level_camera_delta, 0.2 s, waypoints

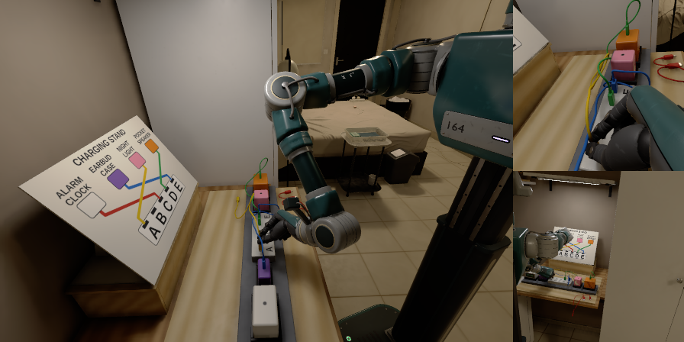R -9 452 448, -73 68 3, 3 0 100, 0, tips 15 38 125, 17 52 126, 7 44 68, -10 40 61, -21 40 55. Base. Camera 556, -2 49 87, 100 5 0

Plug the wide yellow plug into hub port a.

R500501500500500500501t503528487i506472485m500500497r500500497l501501498 B500500500
